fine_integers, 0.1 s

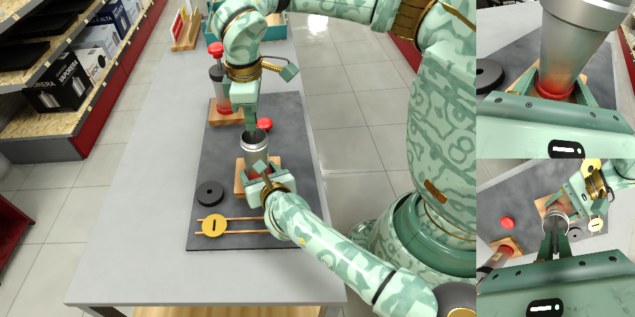R 493 -222 969, -1 0 -100, 43 90 -1, 11. L 491 -222 806, -2 -93 -36, -100 2 0, 70. Base. Camera 622 243 1383, -12 -67 -73, -94 31 -12
49253,-22168,96927,-6986,-30540,57,1130,49140,-22151,80614,14553,-14911,10000,6976,0,0,0

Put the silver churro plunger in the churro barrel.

49297,-22137,95193,-6989,-30529,62,0,49149,-22124,80373,14633,-14900,9885,5900,4,9,1
